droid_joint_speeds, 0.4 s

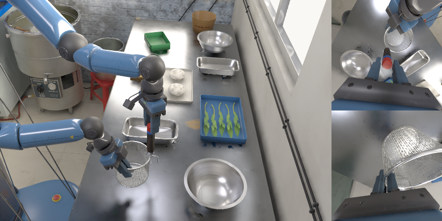R joints -14 2 92 -10 -65 26, 547 -136 894, 49 -4 -87, 16 99 5, 10. L joints -28 49 54 0 -103 62, 623 -79 1073, 0 -1 -100, -55 83 -1, 34. Torso joints 804. Base. Camera 697 -864 1796, -3 77 -64, 100 7 4

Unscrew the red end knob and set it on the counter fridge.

[0.00, 0.00, 0.00, 0.00, 0.00, 0.00, 1.00, 0.00, 0.00, -0.01, -0.01, 0.00, -2.03, 0.64, 0.000, 0.000, 0.000, 0.000]
